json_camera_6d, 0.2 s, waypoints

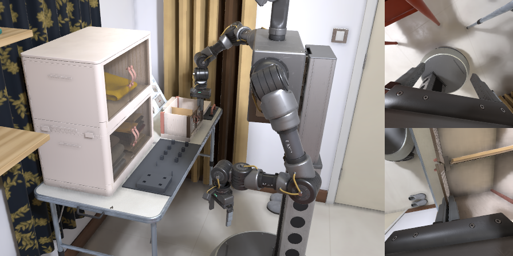R 45 -115 2251, -2 90 44, -96 -14 23, 3. L 112 354 1586, -2 89 45, -52 -39 76, 110. Base. Camera 1006, 2 -90 -44
{"right": {"position": [0.045, -0.115, 2.251], "rotation": [-0.271, 0.419, -0.866, -0.962, -0.137, 0.235], "gripper": 0.003}, "left": {"position": [0.112, 0.354, 1.586], "rotation": [-0.856, 0.218, -0.468, -0.517, -0.392, 0.762], "gripper": 0.110}, "base": [0.000, 0.000, 0.000]}

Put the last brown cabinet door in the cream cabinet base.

{"right": {"position": [0.044, -0.113, 2.252], "rotation": [-0.288, 0.417, -0.862, -0.957, -0.144, 0.250], "gripper": 0.000}, "left": {"position": [0.112, 0.354, 1.585], "rotation": [-0.862, 0.213, -0.460, -0.506, -0.395, 0.767], "gripper": 0.110}, "base": [0.000, 0.000, -0.001]}
